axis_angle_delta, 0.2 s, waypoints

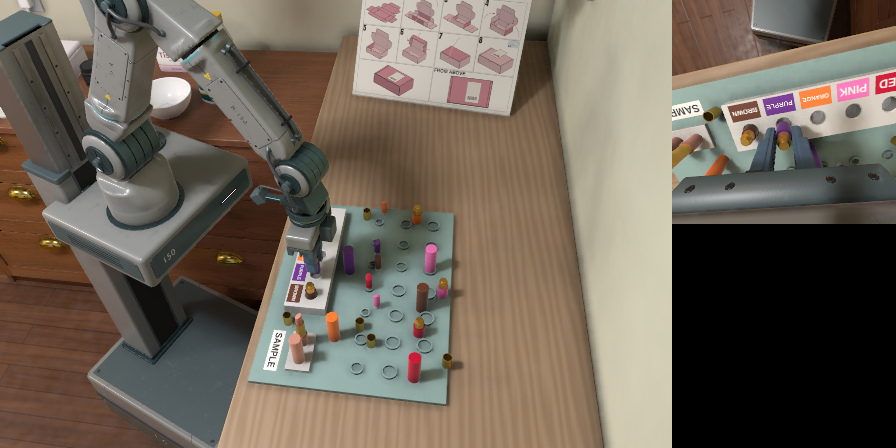R 479 16 67, 0 0 -100, -26 97 0, 19. Camera 927 -548 912, -39 57 -72, 86 51 -6

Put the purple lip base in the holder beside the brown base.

position: 0.0 0.0 -2.2; rotation: -0.48 0.75 -0.45 0.6; gripper: 1.7
